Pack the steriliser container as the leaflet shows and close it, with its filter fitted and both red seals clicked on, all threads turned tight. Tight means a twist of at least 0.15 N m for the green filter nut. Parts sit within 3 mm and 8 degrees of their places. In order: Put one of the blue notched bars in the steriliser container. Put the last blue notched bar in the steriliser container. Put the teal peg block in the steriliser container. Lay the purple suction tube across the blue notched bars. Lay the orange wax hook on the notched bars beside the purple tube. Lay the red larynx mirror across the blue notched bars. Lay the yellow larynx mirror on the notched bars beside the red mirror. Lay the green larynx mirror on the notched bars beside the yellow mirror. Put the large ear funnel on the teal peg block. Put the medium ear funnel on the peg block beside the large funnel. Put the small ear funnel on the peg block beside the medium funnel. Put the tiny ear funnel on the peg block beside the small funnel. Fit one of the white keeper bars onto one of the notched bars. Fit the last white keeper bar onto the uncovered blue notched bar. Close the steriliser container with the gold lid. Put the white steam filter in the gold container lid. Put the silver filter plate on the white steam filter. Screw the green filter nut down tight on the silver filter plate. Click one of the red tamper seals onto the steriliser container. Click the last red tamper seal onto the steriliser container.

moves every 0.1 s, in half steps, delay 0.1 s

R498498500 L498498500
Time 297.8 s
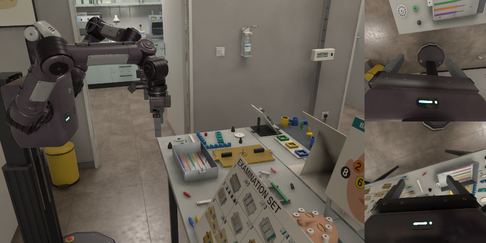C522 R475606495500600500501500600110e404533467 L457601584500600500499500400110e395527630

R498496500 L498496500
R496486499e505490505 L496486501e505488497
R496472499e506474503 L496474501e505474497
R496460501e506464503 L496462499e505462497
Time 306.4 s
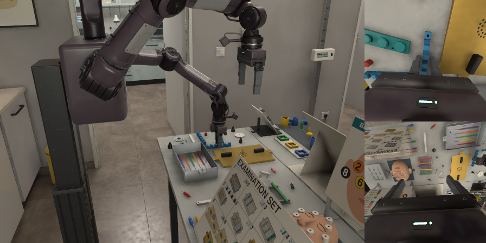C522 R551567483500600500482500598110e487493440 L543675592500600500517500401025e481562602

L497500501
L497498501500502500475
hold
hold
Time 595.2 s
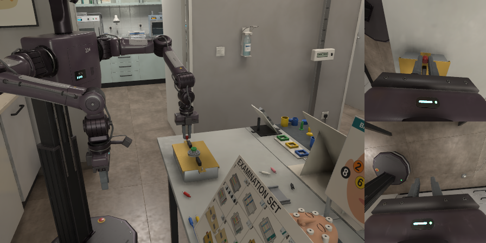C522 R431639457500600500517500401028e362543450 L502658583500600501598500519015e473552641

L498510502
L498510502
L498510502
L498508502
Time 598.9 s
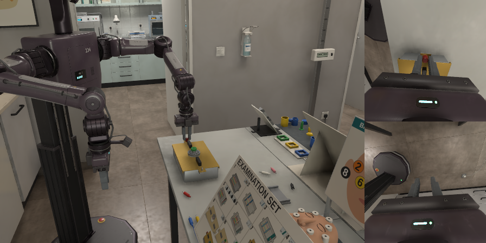C522 R431639457500600500517500401028e362543450 L502659583500600501598500520015e473552641

L498498502
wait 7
L498498502500500500510
L498498502500500500509
hold
hold
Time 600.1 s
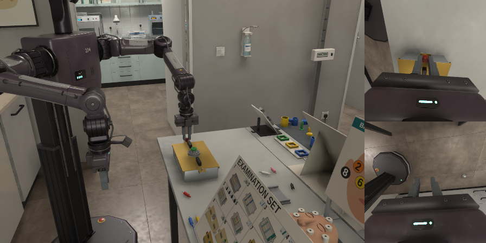C522 R431639457500600500517500401028e362543450 L502659583500600501598500520025e473552641

hold
L498492502
L498478502
L500460502
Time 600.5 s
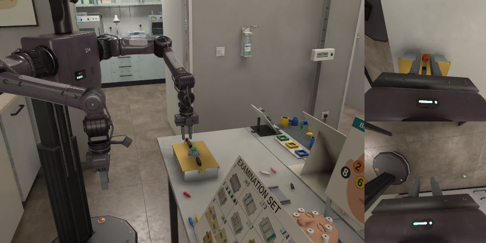C522 R431639457500600500517500401028e362543450 L502657583500600501598500520024e473551641

L504444499
L509444496498500500500
L511456496498502502500
L514472497
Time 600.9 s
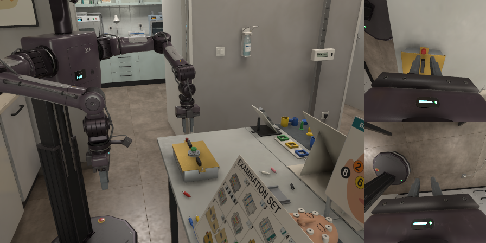C522 R431639457500600500517500401028e362543450 L504646582500600500598500519024e472547642

L513488495
L508498498
hold
hold
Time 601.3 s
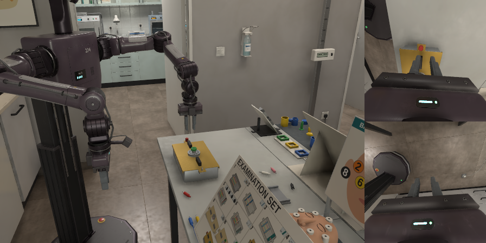C522 R431639457499600500517500401028e362543450 L506645581499600501598501519024e473546641

hold
hold
hold
B504499500
B511497500
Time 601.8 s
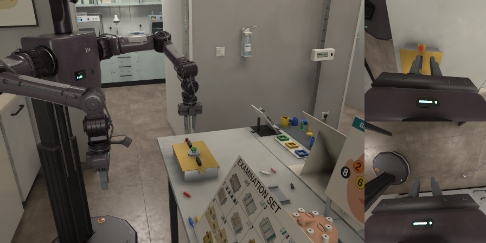C522 R431639457500600500517500401028e363543449 L506644582499600500598501519024e473546641

B519495500
L503502497 B526493500
B532492500
B537491500
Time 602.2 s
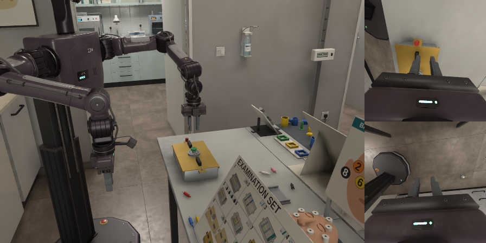C522 R438638452500600500517500401028e372543443 L514645576499600500598501519024e482546633

B541490500
B544489500
B545488500
B545488500
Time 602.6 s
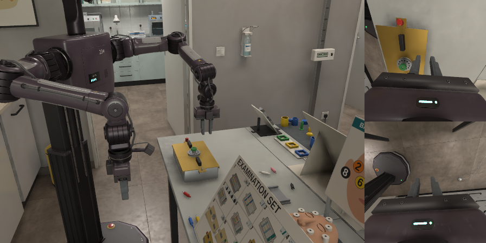C522 R453639440500600500517500401028e387543431 L529645564499600500598501519024e497546622

B544489500
B542490499
B539490499
B534491500
